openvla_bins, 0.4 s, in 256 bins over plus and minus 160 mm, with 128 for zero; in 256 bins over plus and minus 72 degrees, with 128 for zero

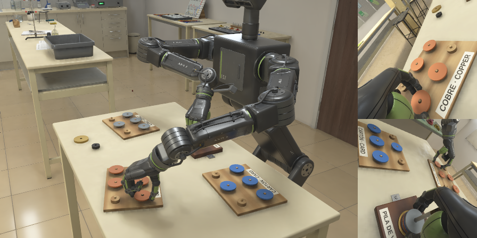R 81 65 1269, -1 93 36, -39 33 -86, 47, tips 15 16 124, 24 78 125, 6 79 125, -10 41 60, -21 41 54. L -103 211 977, -4 91 42, 92 19 -33, 42, tips 15 -18 124, 23 -76 125, 6 -74 125, -10 -40 65, -21 -39 59. Base. Camera 605, 0 -92 -39

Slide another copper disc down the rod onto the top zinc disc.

128 80 108 128 128 128 146 128 127 128 128 128 128 128 128 128 128 128 131 128 127 131 130 110 124 128 129 128 72 128 128 128 128 129 128 128 128 128 128 127 126 128 127 126 128 128 128
